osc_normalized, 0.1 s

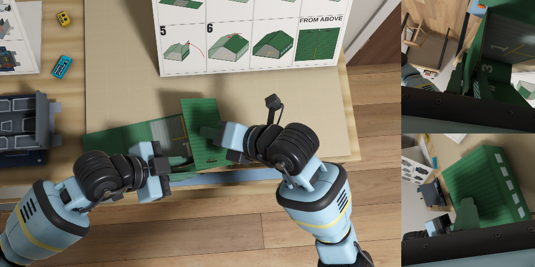R 585 -243 112, 46 60 -66, -19 -65 -73, 0. L 529 -190 76, -2 -79 -61, 100 -1 -2, 20. Base. Camera 380 -163 991, 23 -8 -97, -24 -97 2

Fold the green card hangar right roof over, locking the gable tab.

[0.000, 0.000, 0.000, 0.000, 0.000, 0.000, 1.00, 0.000, 0.000, 0.000, 0.000, 0.000, 0.000, 0.64, 0.000, 0.000, 0.000]
